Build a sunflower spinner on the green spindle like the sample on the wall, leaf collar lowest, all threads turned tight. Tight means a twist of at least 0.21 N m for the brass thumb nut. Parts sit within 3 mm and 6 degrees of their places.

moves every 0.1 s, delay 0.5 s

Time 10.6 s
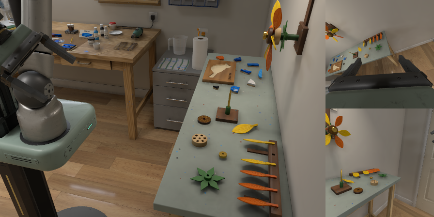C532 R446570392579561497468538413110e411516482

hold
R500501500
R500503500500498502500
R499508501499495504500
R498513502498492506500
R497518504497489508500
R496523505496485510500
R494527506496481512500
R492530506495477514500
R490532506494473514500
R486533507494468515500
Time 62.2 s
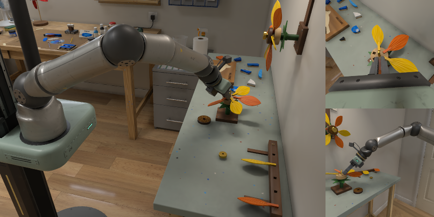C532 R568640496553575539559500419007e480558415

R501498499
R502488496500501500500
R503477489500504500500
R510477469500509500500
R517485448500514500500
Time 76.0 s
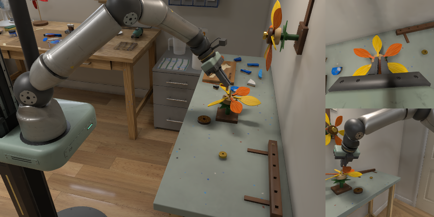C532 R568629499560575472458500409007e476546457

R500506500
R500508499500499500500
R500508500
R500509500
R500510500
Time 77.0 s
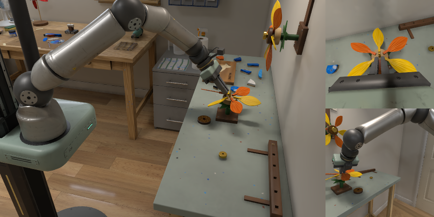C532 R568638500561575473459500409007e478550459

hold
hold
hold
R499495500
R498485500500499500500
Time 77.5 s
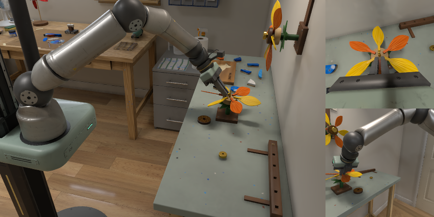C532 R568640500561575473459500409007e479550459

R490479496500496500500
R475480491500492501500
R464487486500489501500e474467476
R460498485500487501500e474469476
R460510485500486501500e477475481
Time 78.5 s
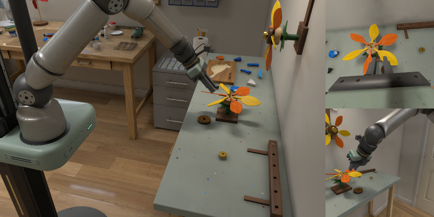C532 R552632494564575485477500403020e467535450

R497521499
R499509500
R500501500500500500500
hold
hold
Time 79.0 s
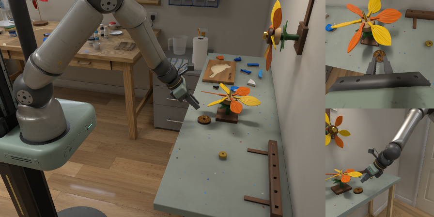C532 R538649489565576501502500400020e465533443

hold
R510506501500500500540
R520512502500500500540
R524519503500500500540e520523499
R523522503500500500518
R515520502
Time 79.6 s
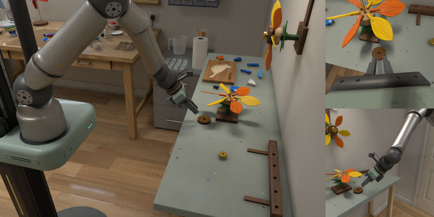C532 R537653489565576503504500400020e469536442

R505514501
R500506500
hold
hold
R499500500500500500460
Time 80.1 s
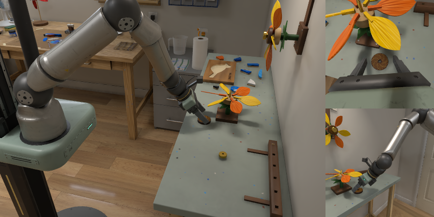C532 R548661490564576502503500400077e476545442

R500500500500500500460
R500500500500500500460
R500500500500500500490
R499499500500500500490
R498492501500500500490
R495483502
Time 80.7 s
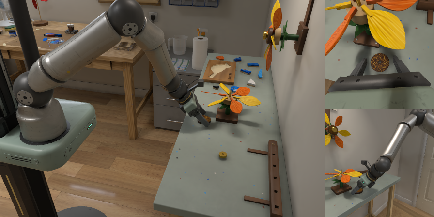C532 R548664490565576502504500400075e479548442

R486472505500503500500
R478464507500506500500
R480457509500508500500
R488455509500509500500e471473509
R501455508499510501500e478481506
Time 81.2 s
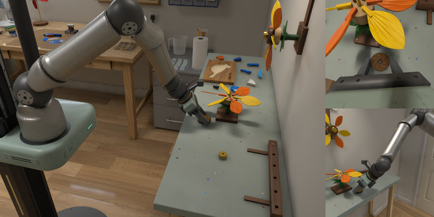C532 R547663490565576502504500400053e478547443

R513456507499511501500e487489505
R526462507500511500500
R535470505500511500500
R542479503500511500500
R546486502500510499500
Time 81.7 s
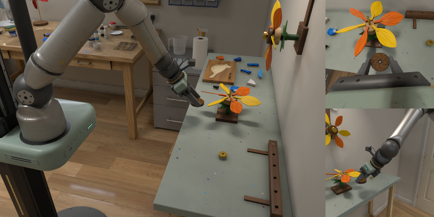C532 R539642494565576496493501400053e464532447

R547498501500509499500
R544509500500508499500
R531518499500506499500
R516520500500503499500
R506513500
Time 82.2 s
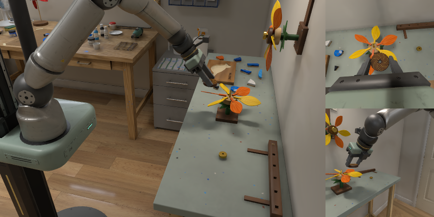C532 R554623497561577482472500404053e465533450

R502505500
hold
hold
R499504500
R498507501
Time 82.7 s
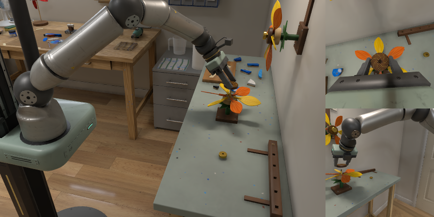C532 R573628498559576474460500409053e477547457

R499509501
R499510500
R500511500e504506499
R500510500e505507499
R500510500
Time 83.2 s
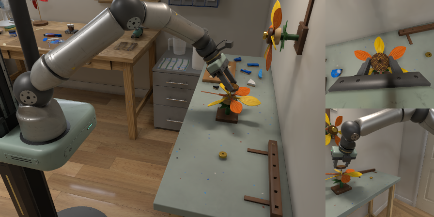C532 R573630498559576474460500408053e478548457

R500509500
R500506500
hold
hold
hold
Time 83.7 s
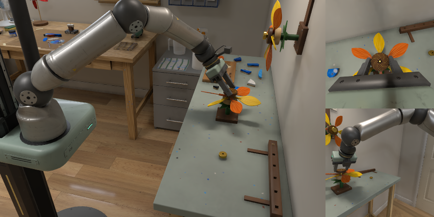C532 R573636498559576474460500408053e480551457

R500501500500501500514
hold
R500500500500500501500
R500499500
R500494500
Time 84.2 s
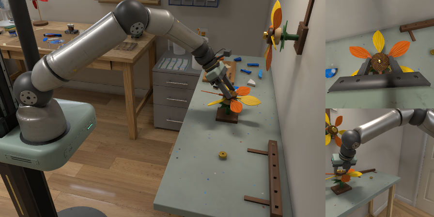C532 R573638498560576474460500408053e480552457

R500484500
R498476490501500502500
R493475473503500505500
R489483459504501508500
R486495452505501510500
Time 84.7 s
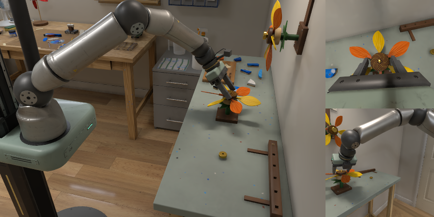C532 R573638498559576474459500409067e480552458

R486506450506501512500e493492457
R486510449507501513500e495499455
R486514450507501513500e496503458
R486517452507501513500e497507460
R487520452507501513500e499512461
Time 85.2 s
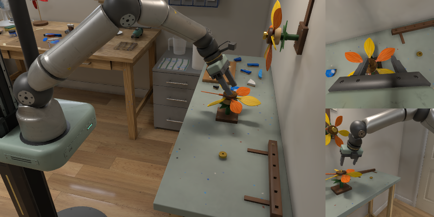C532 R569628485552582477459500409067e475544448

R487523453506501513500e501516463
R488526455506501512500
R488530458506501511500
R490532466504501509500
R494529479502500506500
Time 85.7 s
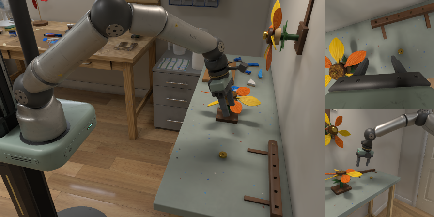C532 R562635457530595488457502410067e472543425

R497521490501500503500
R499510496
hold
hold
R500507502500500500482
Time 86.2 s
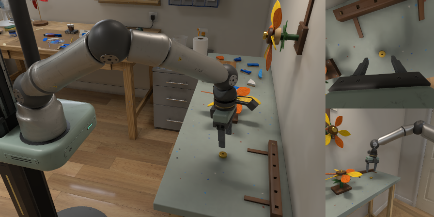C532 R556651436510599497455502411067e473553407

R500514503
R500519502
R500519501
R500515501
R499509501
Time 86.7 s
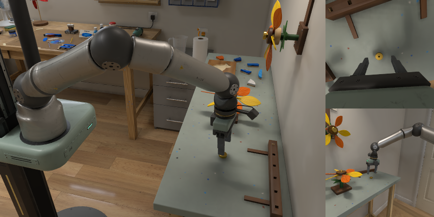C532 R555655434509600497455502411062e475557406

R499504500
R500501500
hold
hold
R500500500500500500460
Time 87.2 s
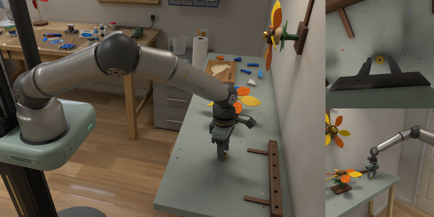C532 R555664435509600497455501411049e477561406

R500500500500500500460
R500500500500500500472
hold
R500499501
R501493503
R502485507500499500500
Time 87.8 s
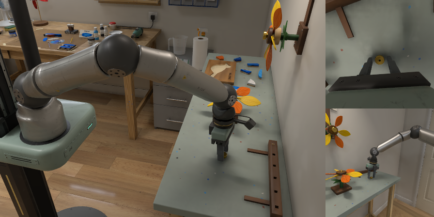C532 R555664435509600497455502411028e478561406

R504479520500497500500
R506475534500494501500
R505472540500492500500
R503470540500490500500
R500469538500489500500e501493514
R499469537500489500500
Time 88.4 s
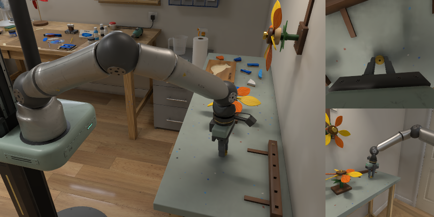C532 R556661436509600497456502410027e477560407

R497468536500488500500
R497468537500488500500
R498470538501488500500
R501472539501488500500
R507478541500489500500
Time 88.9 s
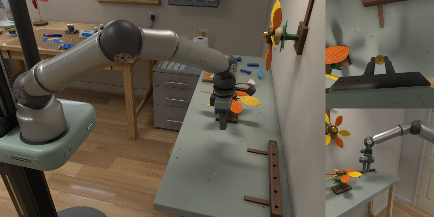C532 R557646457509600499470501404027e478555416

R514486542500489500500
R524498539500490500500
R530509533500492500500
R528514524500494500500
R521512515500496499500
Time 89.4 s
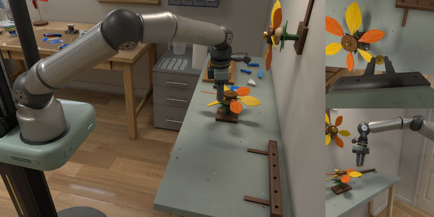C532 R556629477509600501493502400027e479551426

R512507507
hold
R500500499500500500500
hold
hold
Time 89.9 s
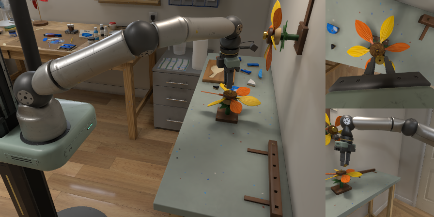C532 R568629497507600503510502401027e488565446

R500503500
R500506500
R500507500
R500507500
R500507500
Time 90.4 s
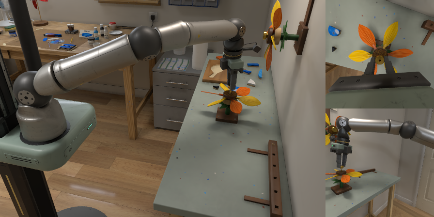C532 R571631499508600503512502401027e490569449

R500506500500503500500
R500503500502518500500
R500501500503534501500e500500500
R500501500504546501500
R500501500505553501500
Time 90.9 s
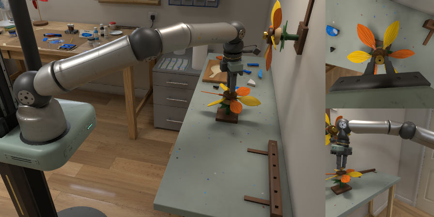C532 R571633499508600503512502401027e490569449

R500501500506556501500
R500501500506556501500
R500501500506556501500
R500501500505555501500
R500501500505555501500
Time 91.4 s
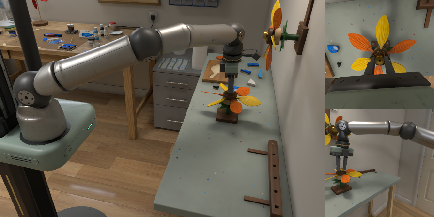C532 R571635499508600502467504406027e490569450

R500501500505556501500e498495502
R500501500504556501500
R500501500504556501500
R500501500504556501500
R500501500505556502500
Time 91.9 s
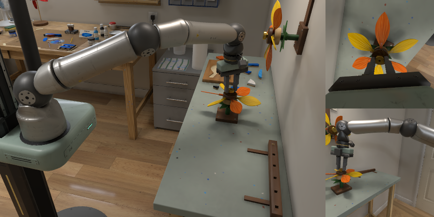C532 R571635499507600503402508484027e489566453

R500501500505556502500
R500500500505556501500e499497505
R500500500505556501500
R500500500506556501500
R500500500506556501500
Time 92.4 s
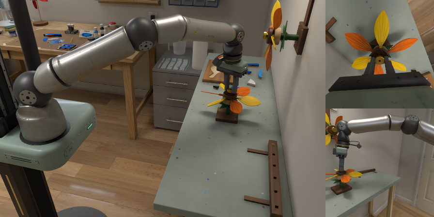C532 R571635499509600502438504578027e487563456

R500500500506556501500
R500500500506556501500
R500500500506556500500
R500500500506556500500
R500500500506556500500e497495503
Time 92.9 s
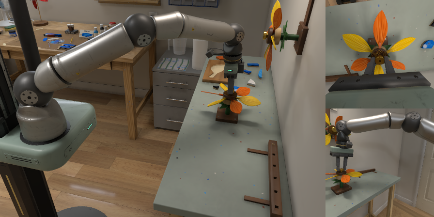C532 R571635499508600501539496592027e485562460

R500500500505556500500
R500500500504555501500
R500500500504550501500
R500500500503542501500
R500500500502524500500
